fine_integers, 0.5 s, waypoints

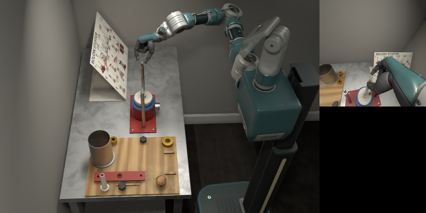R 465 -340 362, 28 33 -90, 83 -55 6, 12, tips 14 28 124, 15 66 126, 6 44 69, -10 41 61, -22 40 56. Base. Camera 518 886 1428, -7 -66 -75, -99 11 0
46468,-34018,36220,-25574,-13947,-6295,1154,1435,2828,12448,1488,6565,12566,640,4399,6923,-967,4082,6081,-2169,3966,5617,0,0,0

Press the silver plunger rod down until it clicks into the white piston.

46601,-34022,37064,-25608,-17936,-4678,1079,1441,2794,12452,1473,6546,12560,646,4342,7411,-965,4077,6388,-2140,3919,5996,5,2,0
